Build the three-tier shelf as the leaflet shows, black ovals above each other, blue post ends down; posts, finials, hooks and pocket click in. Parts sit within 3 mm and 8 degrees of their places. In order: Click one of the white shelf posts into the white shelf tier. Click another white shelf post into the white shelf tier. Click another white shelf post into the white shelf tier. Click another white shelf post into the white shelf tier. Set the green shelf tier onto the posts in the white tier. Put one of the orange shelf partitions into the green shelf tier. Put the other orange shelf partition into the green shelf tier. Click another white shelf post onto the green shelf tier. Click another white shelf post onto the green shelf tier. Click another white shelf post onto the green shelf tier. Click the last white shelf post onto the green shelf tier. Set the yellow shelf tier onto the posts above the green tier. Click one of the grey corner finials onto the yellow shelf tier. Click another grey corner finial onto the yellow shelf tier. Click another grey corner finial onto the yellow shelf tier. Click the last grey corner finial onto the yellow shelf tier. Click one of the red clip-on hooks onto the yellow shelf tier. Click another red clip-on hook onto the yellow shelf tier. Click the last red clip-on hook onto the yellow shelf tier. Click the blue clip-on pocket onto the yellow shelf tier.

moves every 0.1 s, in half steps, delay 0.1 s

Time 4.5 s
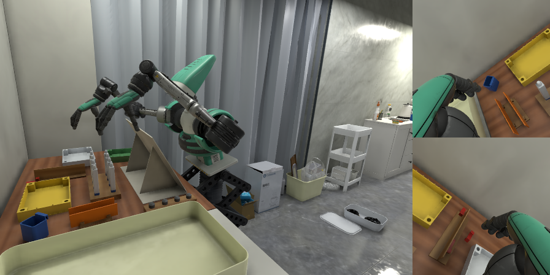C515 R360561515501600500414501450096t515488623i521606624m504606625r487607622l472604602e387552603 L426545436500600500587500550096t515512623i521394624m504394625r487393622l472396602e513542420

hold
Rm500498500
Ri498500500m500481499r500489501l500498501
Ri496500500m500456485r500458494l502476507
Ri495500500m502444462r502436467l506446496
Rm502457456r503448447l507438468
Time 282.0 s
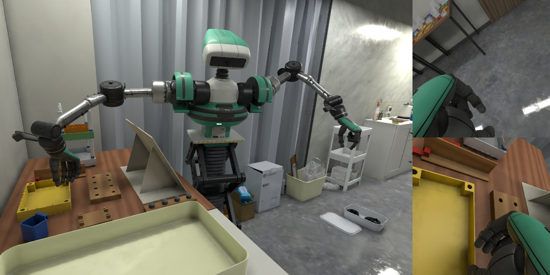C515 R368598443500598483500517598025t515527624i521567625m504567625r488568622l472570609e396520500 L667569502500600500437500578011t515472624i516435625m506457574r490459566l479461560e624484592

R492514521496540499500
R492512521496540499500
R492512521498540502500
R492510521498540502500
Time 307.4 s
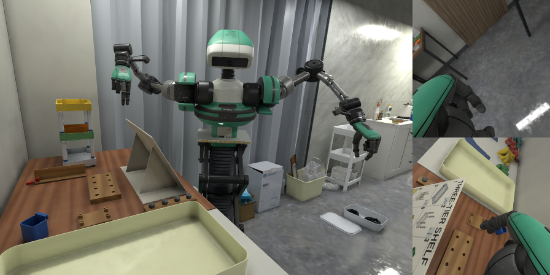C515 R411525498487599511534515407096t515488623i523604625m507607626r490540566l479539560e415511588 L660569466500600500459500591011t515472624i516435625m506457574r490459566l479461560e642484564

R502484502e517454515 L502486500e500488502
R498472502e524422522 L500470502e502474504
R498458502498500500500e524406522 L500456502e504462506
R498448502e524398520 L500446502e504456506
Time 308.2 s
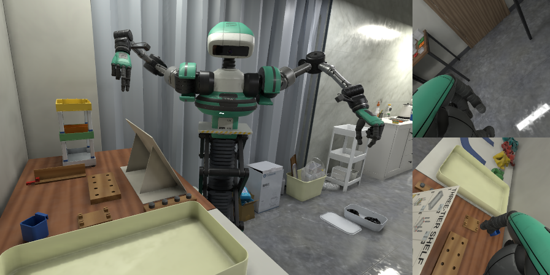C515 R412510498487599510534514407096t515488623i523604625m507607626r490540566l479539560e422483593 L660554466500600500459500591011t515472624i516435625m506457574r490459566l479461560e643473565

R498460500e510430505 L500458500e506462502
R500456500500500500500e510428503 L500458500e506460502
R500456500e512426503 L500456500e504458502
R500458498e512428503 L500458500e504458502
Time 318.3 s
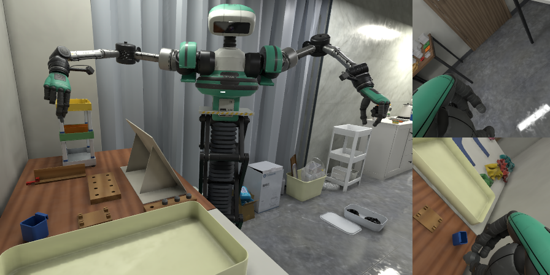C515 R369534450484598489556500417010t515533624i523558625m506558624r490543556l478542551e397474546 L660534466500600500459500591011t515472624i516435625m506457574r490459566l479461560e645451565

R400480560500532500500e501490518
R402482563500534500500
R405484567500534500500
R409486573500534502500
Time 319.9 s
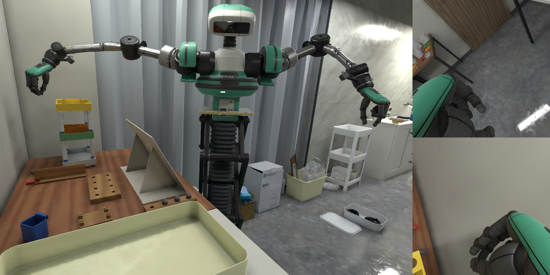C515 R305523518483598508459500409000t515538625i524552625m506552626r490540565l479538560e400466559 L660534466500600500459500591011t515472624i516435625m506457574r490459566l479461560e645451565

R487496535502514500500t500506498i499497499m500497498l500501499e500502506
R498500502502502500500t501513495i498494498m499494497r500500497l501501498
Rl501500497
Rt500504499i500498500m500498500l501501497
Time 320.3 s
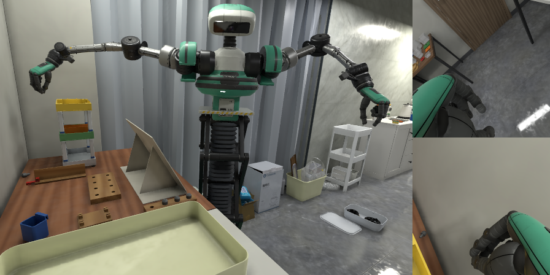C515 R302522526484598509451500413000t515542624i523550625m506550625r490540564l479539558e400466562 L660534466500600500459500591011t515472624i516435625m506457574r490459566l479461560e645451565

Ri500498499r500500497
Rl500500498
Rt500504499m500499499r500501498l500500498
Rl500500499
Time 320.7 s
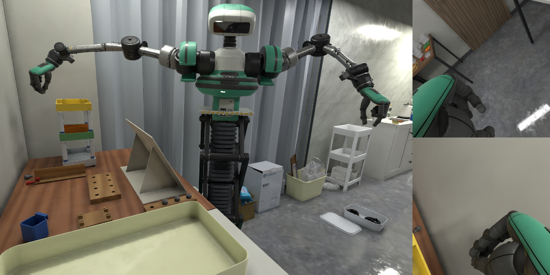C515 R302522526484598510451500413000t515541624i524550625m507550625r490540561l479540555e400466562 L660534466500600500459500591011t515472624i516435625m506457574r490459566l479461560e646451565

hold
hold
hold
hold
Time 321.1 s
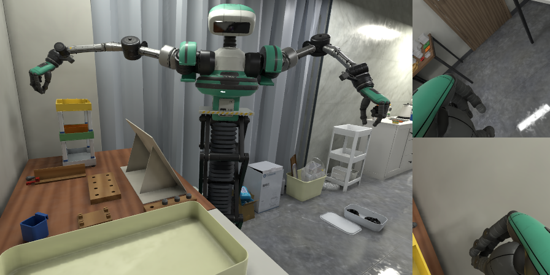C515 R302522525484598510451500413000t515542624i524550625m507550625r490541560l479540555e400466562 L660534466500600500459500591011t515472624i516435625m506457574r490459566l479461560e646451565

hold
hold
hold
hold
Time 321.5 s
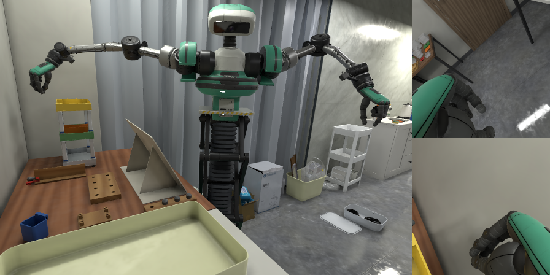C515 R302522526484598510451500413000t515542624i524550625m507550625r490541560l479540555e400466562 L660534466500600500459500591011t515472624i516435625m506457574r490459566l479461560e645451565

hold
R508516475500490500500t500502499i500499500m500500499
R516534449500478498500t500494500i501508501m500508500r500500502l500500502
R526552424500466496500t500484500i501517501m501516500r500498503l500500503
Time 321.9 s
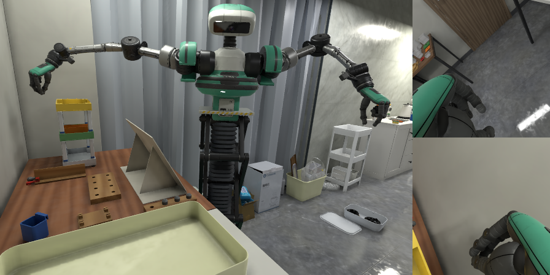C515 R304525523483598509455500411000t515541624i524551626m507551625r490541560l479540555e400466562 L660534466500600500459500591011t515472624i516435625m506457574r490459566l479461560e646451565

R532560415498462496500t500480500i501518500m500516500r500498504l500500503
R540568413498460498500i499516499m500515500r500499503
R544568415500460498500i499508499l500500502
R548566418500458498500r500501501
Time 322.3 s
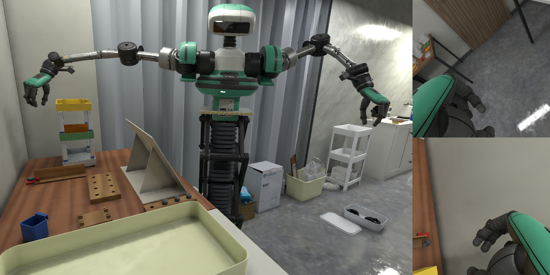C515 R310537506484599503480500402032t515523624i524570625m507569625r490539565l478540558e398473555 L660534466500600500459500591011t515472624i516435625m506457574r490459566l479461560e646451565

R552566418500458496500r500501501
R554566420500460496500l501499501
R558566419500460496500
R562564423502460498500
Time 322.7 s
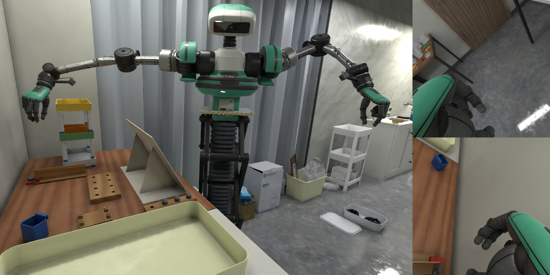C515 R321550489486599499509500400036t515521624i524572625m507572625r490540566l479539560e397482545 L660534466500600500459500591011t515472624i516435625m506457574r490459566l479461560e646451565

R567562425502458498500
R569560429502458498500
R573560430500460496500
R577558432502460496500
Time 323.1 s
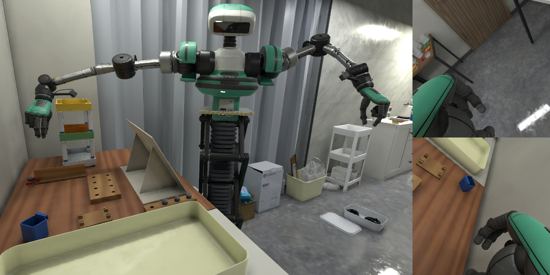C515 R335563474488599496537501407036t515521624i524572625m507572625r490540566l479539560e399490534 L660534466500600500459500591011t515472624i516435625m506457574r490459566l479461560e645451565

R581556434502460498500
R583554436502460498500
R586552441502460498500
R592550443502458498500
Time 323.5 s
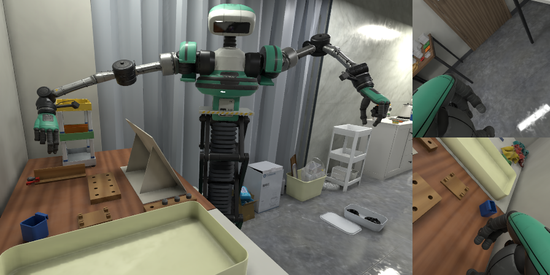C515 R352575461492599494562500421036t515521624i524572625m507572625r490540566l479539560e403497524 L660534466500600500459500591011t515472624i516435625m506457574r490459566l479461560e646451565

R594548447502458498500
R599546451504460498500
R599542453504460498500
R603540456502460498500
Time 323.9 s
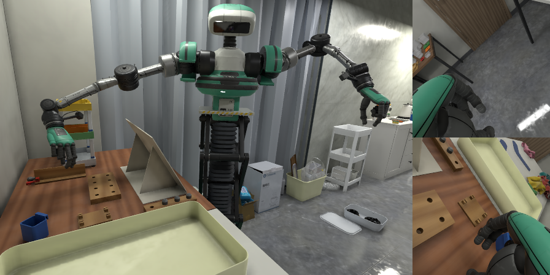C515 R371585451495600494581501442036t515521624i524572625m507572625r490540566l479539560e408503515 L660534466500600500459500591011t515472624i516435625m506457574r490459566l479461560e645451565

R605538460502460498500
R608536466504460498500
R610532468504458498500
R612528472502458498500e520502470
